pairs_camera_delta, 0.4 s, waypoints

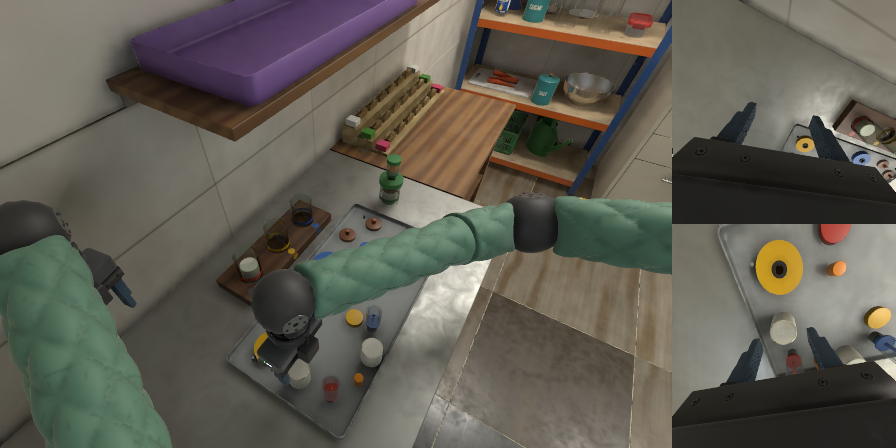R -72 250 647, 0 68 73, 54 -62 57, 62. L -366 158 570, 0 68 73, 38 -68 63, 75. Base. Camera 725, -1 -69 -73

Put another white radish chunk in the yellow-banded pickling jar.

R: position x=+0 y=+6 z=+5 rotation rx=+0.2 ry=+0.2 rz=-0.3 | L: position x=-1 y=+0 z=+1 rotation rx=-0.6 ry=+0.4 rz=+0.3 grip=+1 | base forward=+0 left=+0 turn_left=+0.0
